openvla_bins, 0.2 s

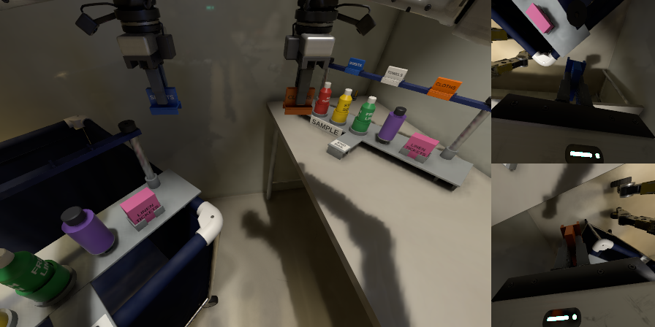R 119 -147 430, 0 74 67, 0 67 -74, 11. L -181 -147 428, 1 74 67, 0 -67 74, 11. Base. Head 0 42. Camera 486, 0 -74 -67

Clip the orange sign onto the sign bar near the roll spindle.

128 128 128 128 128 128 0 128 128 128 128 128 128 0 128 128 154 128 128
